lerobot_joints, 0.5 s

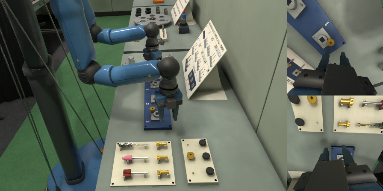R joints 33 0 107 0 -107 60, 374 -406 94, 0 0 -100, -100 4 0, 44. L joints -30 9 93 0 -102 -123, 435 12 78, -1 0 -100, -46 89 0, 36. Torso joints 809. Base. Camera 131 -1085 707, 18 80 -57, 97 -25 -5
{"right_j1.pos": 33.0, "right_j2.pos": -0.1, "right_j3.pos": 107.1, "right_j4.pos": 0.2, "right_j5.pos": -107.2, "right_j6.pos": 59.5, "right_grip.pos": 47, "left_j1.pos": -29.7, "left_j2.pos": 8.7, "left_j3.pos": 93.5, "left_j4.pos": 0.4, "left_j5.pos": -102.4, "left_j6.pos": -123.0, "left_grip.pos": 38, "t1.pos": 809.0, "forward.pos": 0.0, "left.pos": 0.0, "turn_left.pos": 0.0}

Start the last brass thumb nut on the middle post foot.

{"right_j1.pos": 42.7, "right_j2.pos": 12.0, "right_j3.pos": 91.0, "right_j4.pos": -0.2, "right_j5.pos": -102.9, "right_j6.pos": -0.6, "right_grip.pos": 47, "left_j1.pos": -25.9, "left_j2.pos": 8.7, "left_j3.pos": 93.9, "left_j4.pos": 0.1, "left_j5.pos": -102.8, "left_j6.pos": -88.9, "left_grip.pos": 38, "t1.pos": 809.0, "forward.pos": -0.1, "left.pos": 0.0, "turn_left.pos": 0.0}
